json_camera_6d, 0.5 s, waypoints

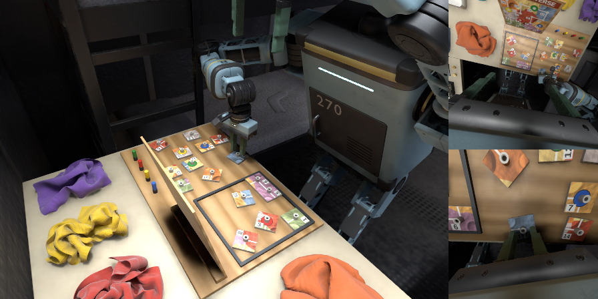R 47 -2 969, -1 79 61, -74 -42 53, 28. L 61 -213 540, -1 79 61, -54 -51 67, 110. Base. Camera 637, 1 -79 -61
{"right": {"position": [0.047, -0.002, 0.969], "rotation": [-0.677, 0.443, -0.588, -0.736, -0.416, 0.534], "gripper": 0.028}, "left": {"position": [0.061, -0.213, 0.540], "rotation": [-0.840, 0.326, -0.434, -0.542, -0.513, 0.665], "gripper": 0.110}, "base": [0.000, 0.000, 0.000]}

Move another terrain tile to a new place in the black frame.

{"right": {"position": [0.047, 0.010, 0.978], "rotation": [-0.678, 0.447, -0.584, -0.735, -0.412, 0.538], "gripper": 0.028}, "left": {"position": [0.061, -0.212, 0.540], "rotation": [-0.840, 0.326, -0.433, -0.542, -0.513, 0.665], "gripper": 0.110}, "base": [0.000, 0.000, 0.000]}
